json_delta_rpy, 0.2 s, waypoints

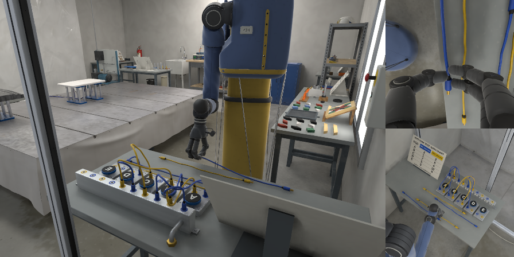R 514 -263 37, 14 -3 -99, 88 -46 14, 3, tips 0 -15 158, 15 6 160, -15 13 160. Base. Camera 1641 -108 605, -93 -15 -34, -16 99 0

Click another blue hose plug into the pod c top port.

{"arm": {"position": {"x": 13.7, "y": -12.9, "z": 42.6}, "rotation": {"roll": 4.1, "pitch": -19.9, "yaw": -15.9}, "grip": 0.00, "thumb": {"thumb_x": 0.0, "thumb_y": 7.4, "thumb_z": -4.5}, "index": {"index_x": 0.0, "index_y": -6.1, "index_z": -3.4}, "middle": {"middle_x": 0.0, "middle_y": -7.0, "middle_z": -3.4}}, "base": {"forward": 0.4, "left": 0.3, "turn_left": 0.0}}
